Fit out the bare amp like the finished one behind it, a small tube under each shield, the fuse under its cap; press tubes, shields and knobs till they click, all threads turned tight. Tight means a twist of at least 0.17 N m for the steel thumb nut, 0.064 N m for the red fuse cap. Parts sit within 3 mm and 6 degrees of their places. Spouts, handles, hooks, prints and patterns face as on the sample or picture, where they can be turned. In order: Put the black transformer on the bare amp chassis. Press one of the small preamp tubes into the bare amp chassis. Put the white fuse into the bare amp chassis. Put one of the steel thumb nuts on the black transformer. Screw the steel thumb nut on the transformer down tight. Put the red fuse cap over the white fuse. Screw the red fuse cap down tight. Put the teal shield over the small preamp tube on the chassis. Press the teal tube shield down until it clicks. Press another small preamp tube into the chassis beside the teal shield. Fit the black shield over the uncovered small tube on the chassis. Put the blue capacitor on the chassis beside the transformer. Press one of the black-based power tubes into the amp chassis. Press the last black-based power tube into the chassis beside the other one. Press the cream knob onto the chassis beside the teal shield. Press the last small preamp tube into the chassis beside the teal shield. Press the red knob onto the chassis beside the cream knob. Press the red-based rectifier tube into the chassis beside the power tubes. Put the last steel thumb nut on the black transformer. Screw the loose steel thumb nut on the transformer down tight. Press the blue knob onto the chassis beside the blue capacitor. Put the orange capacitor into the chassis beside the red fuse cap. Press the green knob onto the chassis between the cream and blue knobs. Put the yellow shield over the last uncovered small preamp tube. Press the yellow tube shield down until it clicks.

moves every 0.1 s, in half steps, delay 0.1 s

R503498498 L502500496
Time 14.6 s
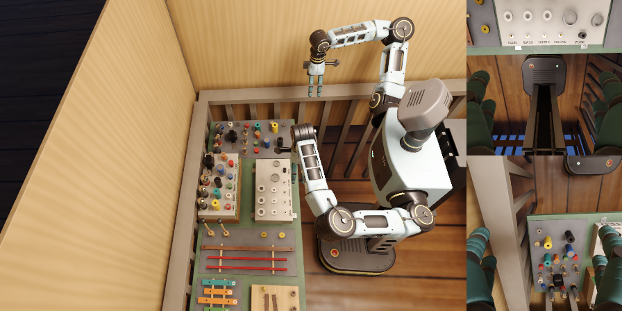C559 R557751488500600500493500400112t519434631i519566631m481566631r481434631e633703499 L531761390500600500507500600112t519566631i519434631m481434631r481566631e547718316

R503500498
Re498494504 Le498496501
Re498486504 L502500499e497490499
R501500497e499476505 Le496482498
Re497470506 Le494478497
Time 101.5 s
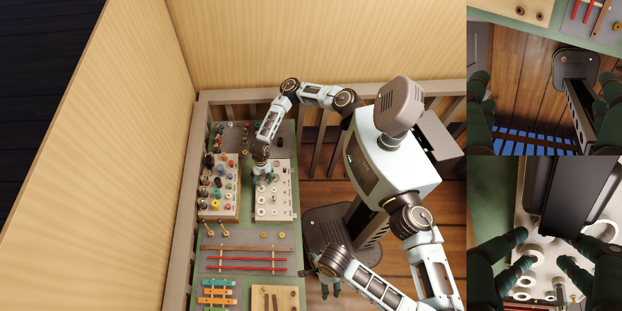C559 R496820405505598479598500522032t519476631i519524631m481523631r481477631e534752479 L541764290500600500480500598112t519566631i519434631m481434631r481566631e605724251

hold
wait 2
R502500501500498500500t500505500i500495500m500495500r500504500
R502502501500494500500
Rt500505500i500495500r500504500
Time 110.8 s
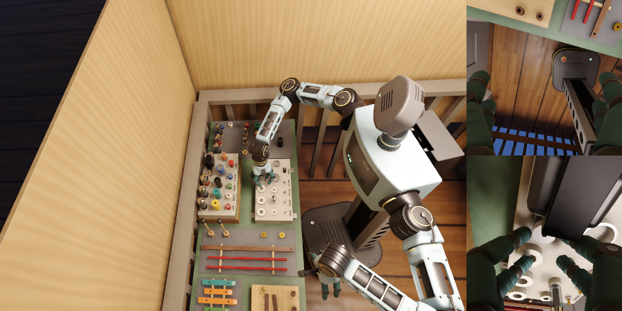C559 R496820405505598480597500526024t519480631i519520631m481521631r481479631e533751479 L541764290500600500480500598112t519566631i519434631m481434631r481566631e605723251

Rm500496500r500504500
Rt500505498i500491497m500492498r500508498
Rt500516493i500475488m500478490r500522490
R500500500500502500500t500523489i500466481m500469483r500531483
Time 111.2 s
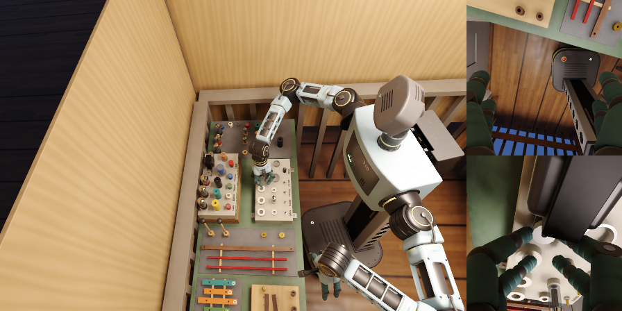C559 R496821405505598480597500526019t519483630i519518631m481512629r481489629e533752479 L541764290500600500480500598112t519566631i519434631m481434631r481566631e605723251

R500498500500512500500t500519491i500470484m500479488r500521488
R498498501500524500500t500523490i500466481m500481489r500519489
R498498501500532500500t500532481i500454465m500469475r500531475
R496498501500536500500t501533479i500453462m500468473r500532473
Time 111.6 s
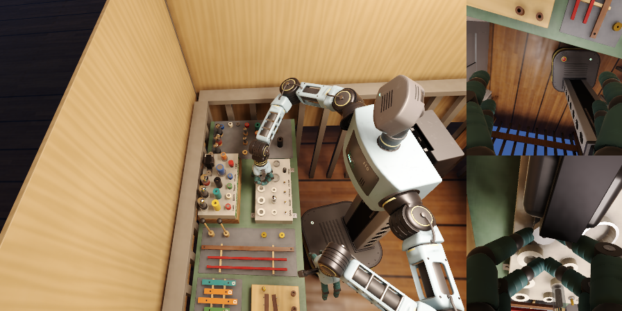C559 R495821405504598480599500516017t518484630i519517631m481505626r481495626e534752479 L541764290500600500480500598112t519566631i519434631m481434631r481566631e605723251

R496498501500538500500t501534479i500452462m500468473r500532473
R497498503500536500500
R498498507500526500500
hold
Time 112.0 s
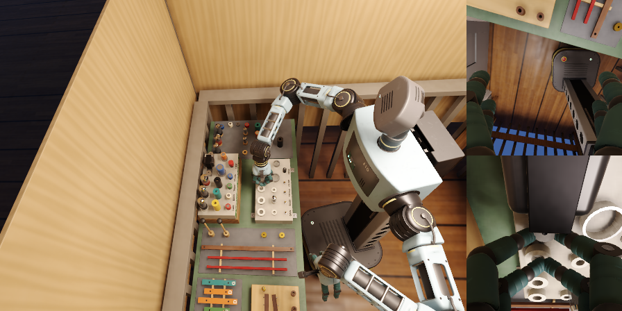C559 R494821403500598479600499498015t518485629i519516630m481505626r481495626e534752479 L541765289500600500480500598112t519566631i519434631m481434631r481566631e605723251

hold
hold
hold
R502496508501498502500t501525486i500461474m500474481r500526481
R503496510501494502500t500509497i500485494m500490495r500510495
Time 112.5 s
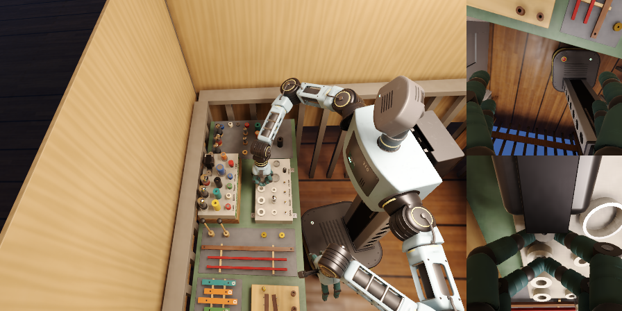C559 R494821403500598479600500496015t518485629i519516630m481505626r481495626e534752479 L541764290500600500480500598112t519566631i519434631m481434631r481566631e605723251

R503494510501490502500t500499500i500501500m500501500r500499500
R504494507500486500500
R506496506502468499500t500498500i500502500m500502500r500498500
R508496506502452499500t500497499i500503499m500505500r500495500
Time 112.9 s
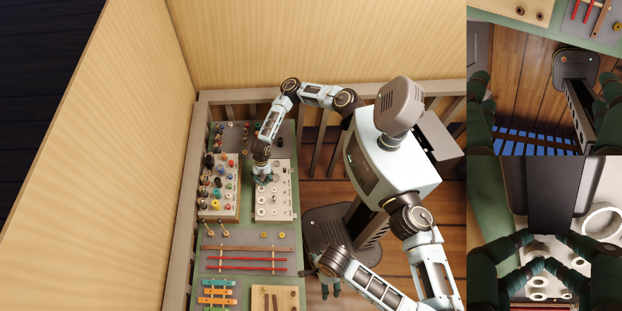C559 R495820404501598479600500504022t517482630i519519631m481507626r481493627e534752480 L541764290500600500480500598112t519566631i519434631m481434631r481566631e605723251

R507498504500456500500t501494500i500505500m500511503r500489503
Rt501493501i500505500m500513504r500487504
Rt501497501i500503500m500511503r500489503
Ri500501500m500508502r500492502
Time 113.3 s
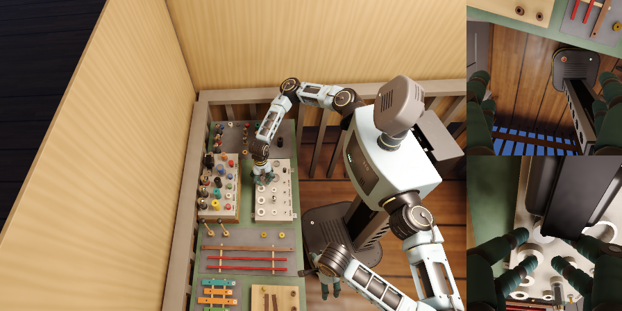C559 R496820405505598479597500523032t518475631i519524631m481517629r481483629e534752479 L541764290500600500480500598112t519566631i519434631m481434631r481566631e605723251

hold
Rm500503501r500497501
R502500501501498502500m500502501r500498501
R502500501501494502500
R502500501500490500500r500499500
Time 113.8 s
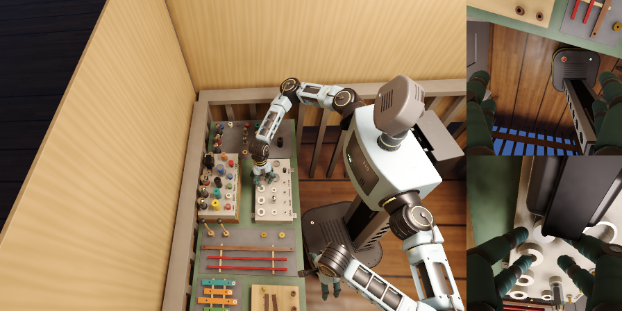C559 R496820405505598479597500524032t519476631i519524631m481524631r481477631e534752479 L541764290500600500480500598112t519566631i519434631m481434631r481566631e605723251

R502498501500488500500r500499500
R502498501500490500500
R502496501
R502486501
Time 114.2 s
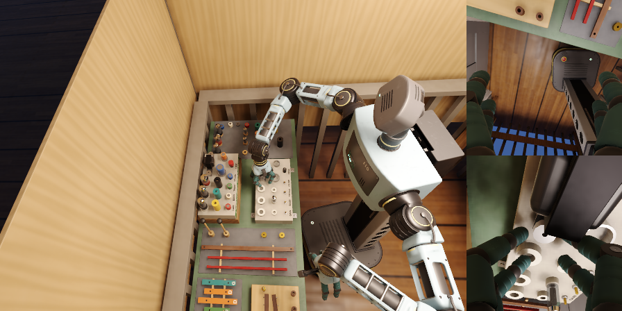C559 R496820405506598480596500529032t519476631i519524631m481524631r481476631e533752479 L541764290500600500480500598112t519566631i519434631m481434631r481566631e605723251

R502466501
R501440510t500498500i500502500m500502500r500499500
R499416523
R492414550504510501500
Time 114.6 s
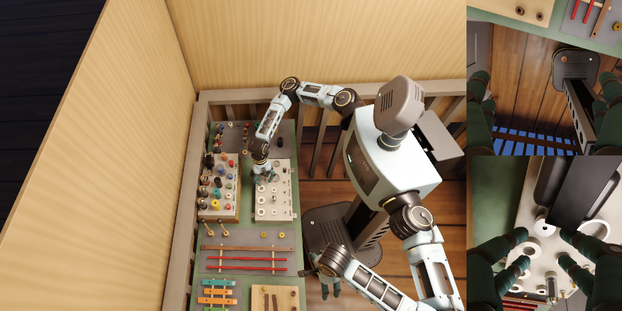C559 R496814405506598480595500530033t519475631i519525631m481525631r481475631e534749481 L541764290500600500480500598112t519566631i519434631m481434631r481566631e605723251

R487432579509526501500r500499500
R481464608515544502500
R477492630519556500500
R474512640521560500500
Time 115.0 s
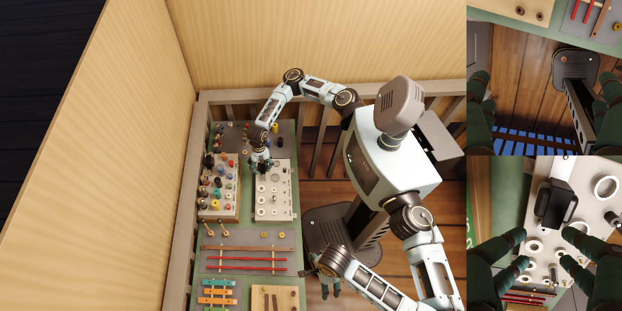C559 R493804419502599484599500514036t519474631i519526631m481526631r481474631e540742488 L541764290500600500480500598112t519566631i519434631m481434631r481566631e605723251

R474522642522560497500
R475534631520556498500
R480552613518548497500
R484570586512534498500
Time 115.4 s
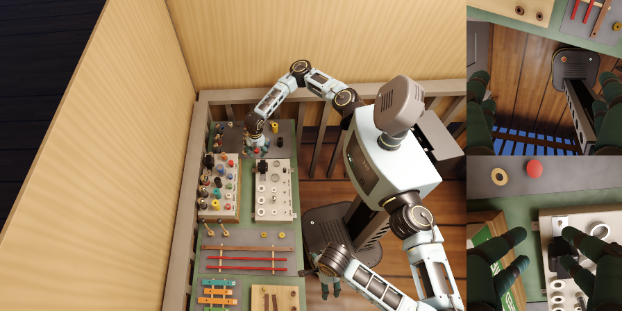C559 R488808441500600495598499481036t519474631i519526631m481526631r481474631e546739493 L541764290500600500480500598112t519566631i519434631m481434631r481566631e605723251

R491586559508518500500e499514496
R496584535e493518492
R501574516502502501500e491518490
R502552506
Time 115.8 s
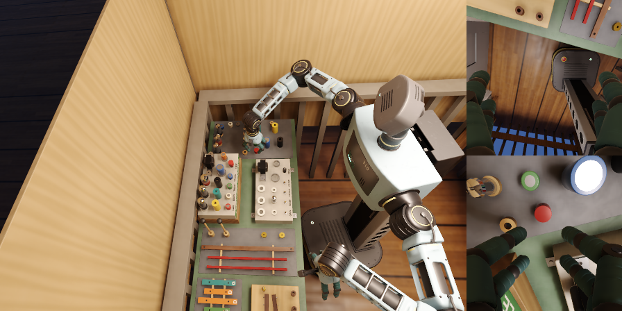C559 R487820451501600499595499470036t519474631i519526631m481526631r481474631e546741493 L541764290500600500480500598112t519566631i519434631m481434631r481566631e605723251

hold
R502510499
hold
hold
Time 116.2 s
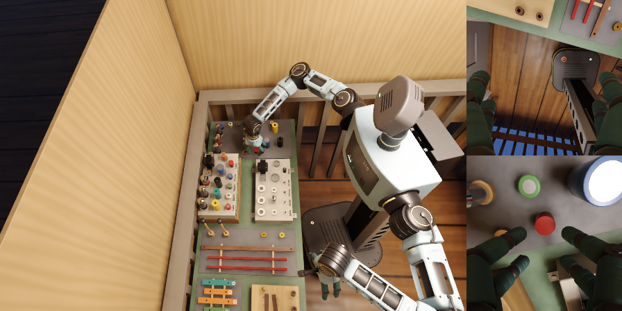C559 R487826451500600500595500470036t519474631i519526631m481526631r481474631e545743492 L541764290500600500480500598112t519566631i519434631m481434631r481566631e605724251

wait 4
R501500498
hold
hold
hold
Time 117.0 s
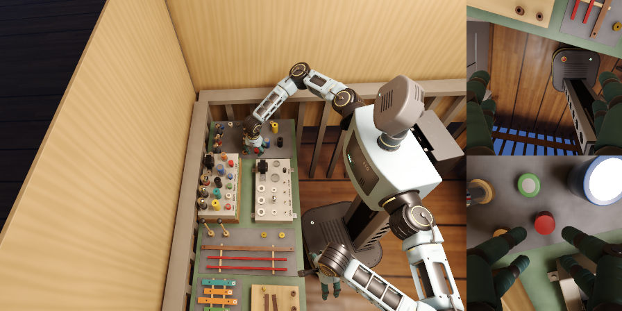C559 R487827451500600500595500470036t519474631i519526631m481526631r481474631e545743492 L541764290500600500480500598112t519566631i519434631m481434631r481566631e605724251

R502508501
R505520503
R505530503
R505532503t500505500i500495500m500495500r500505500
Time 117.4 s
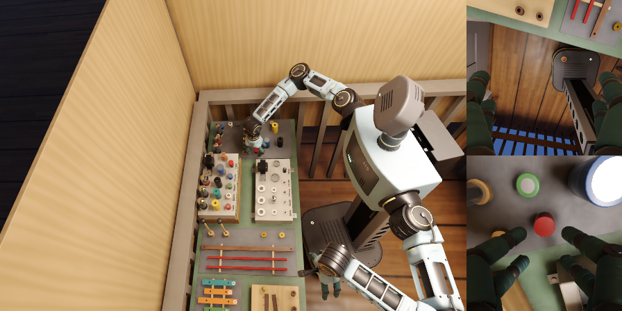C559 R487829451500600500595500470036t519474631i519526631m481526631r481474631e545744491 L541764290500600500480500598112t519566631i519434631m481434631r481566631e605724251

R502524501
R502514499m500495500r500505500
R502506499t500504500i500495500m500495500r500505500
R502504499t500504500i500495500m500495500r500505500
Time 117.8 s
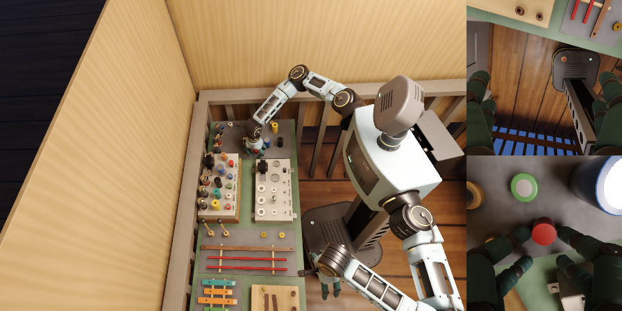C559 R487833451500600500595500470025t519479631i519521631m481521631r481480631e544745491 L541764290500600500480500598112t519566631i519434631m481434631r481566631e605724251

Rt500501500i500498500m500498500r500502500
R502498501t500504499i500493498m500493498r500507498
R502496501t500508497i500487495m500488495r500512495
R501492502t500510496i500484494m500485494r500515494
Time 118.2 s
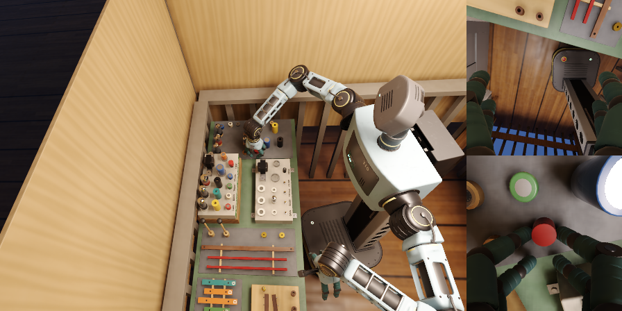C559 R487833451500600500595500470021t519481631i519518631m481514630r481487630e544745491 L541764290500600500480500598112t519566631i519434631m481434631r481566631e605724251

R500472500
R502446499t500510497i500484495
R505410496i500484494
R512384490
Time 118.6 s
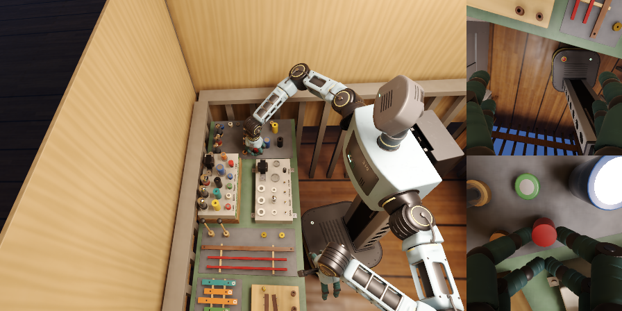C559 R487825451500600500595500470019t519482630i519518631m481507627r481494627e546742492 L541764290500600500480500598112t519566631i519434631m481434631r481566631e605724251

R531380470500496500500
R555394446500490500500
R580428419500484500500
R599460399501478498500
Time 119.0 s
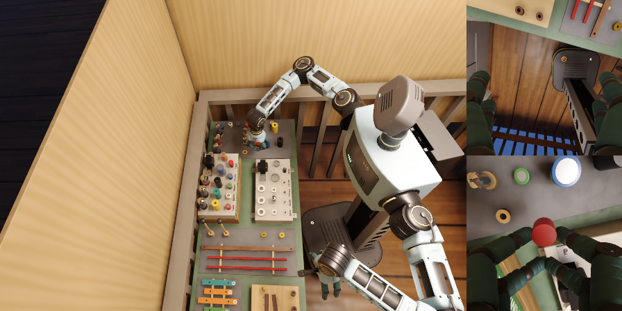C559 R494808444499600500597501474019t519482630i519518631m481507627r481494627e549737495 L541764290500600500480500598112t519566631i519434631m481434631r481566631e605724251

R611484383499474498500
R618496374499472498500
R617502377499474498500e459538469
R610510387499476498500e452542458
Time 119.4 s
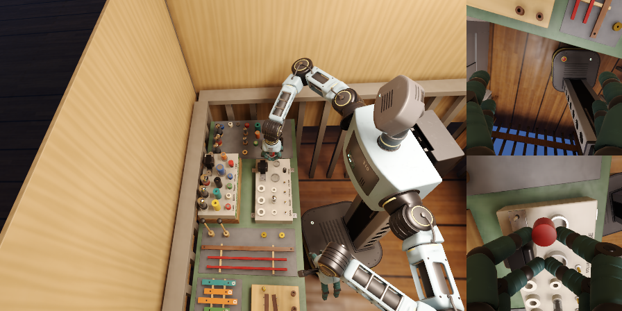C559 R512806424499600501599501488019t519482630i519518631m481507627r481494627e545741492 L541764290500600500480500598112t519566631i519434631m481434631r481566631e605724251

R579526422
R547538454
R520534483
R509520495
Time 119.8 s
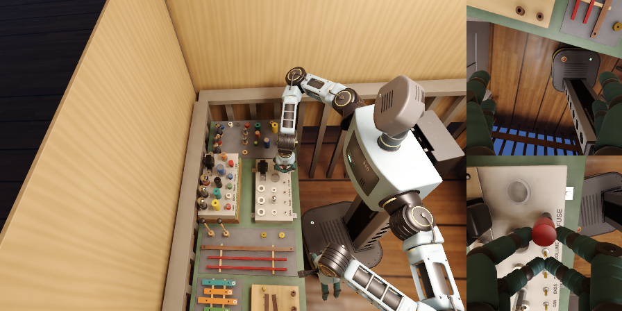C559 R521810414500600501600500495019t519482630i519518631m481507627r481494627e540745488 L541764290500600500480500598112t519566631i519434631m481434631r481566631e605724251

hold
hold
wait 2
R501502502
R501506502
